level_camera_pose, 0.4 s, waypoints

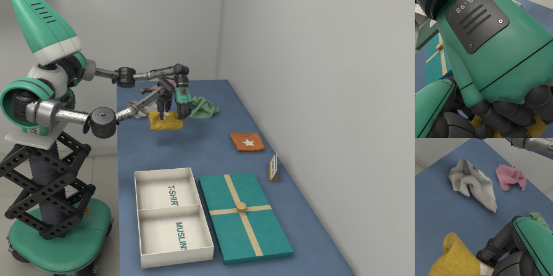R -168 848 1575, 0 100 0, -18 0 98, 9, tips 13 24 125, 21 48 125, 5 48 126, -12 46 121, -28 88 110. L -78 852 1588, -1 100 0, -20 0 98, 0, tips 17 -46 121, 18 -63 126, 4 -57 125, -12 -52 121, -28 -55 109. Base. Camera 990, 4 52 85, 100 -7 0
R458712644500600500482500598009t500500500i500500500m500500500r500500500l500500500 L480713647499600500480500598000t500500500i500500500m500500500r500500500l500500500 B500500500

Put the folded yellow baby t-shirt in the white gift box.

R458701644500600500482500598000t507547478i496478488m501488493r501495497l500501500 L480702647500600500480499598000t503473484i502526490m501512494r500499500l500499500 B500501500
